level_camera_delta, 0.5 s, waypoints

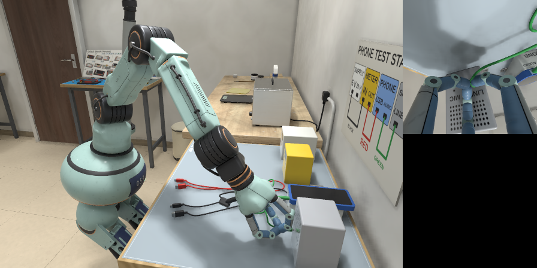R 178 442 486, 60 79 -14, 71 -45 54, 3, tips 0 -8 132, 11 4 134, -8 -1 132. Base. Camera 489, -1 38 93, 100 2 0

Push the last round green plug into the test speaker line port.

R513500498500500501497t500510494i482492486m516497489 B500500500
